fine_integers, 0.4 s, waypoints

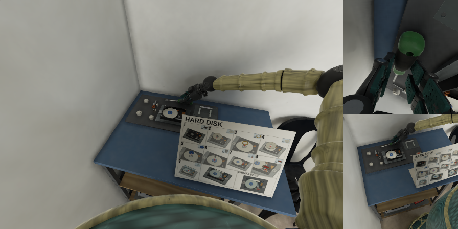R 880 -198 56, 41 51 -76, -91 33 -26, 31. Base. Head -8 46. Camera 131 -12 701, 69 -9 -72, -13 -99 0
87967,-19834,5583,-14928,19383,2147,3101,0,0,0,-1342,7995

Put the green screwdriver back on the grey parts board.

87988,-19837,4959,-14929,19398,2143,0,-6,0,2,-1336,7996
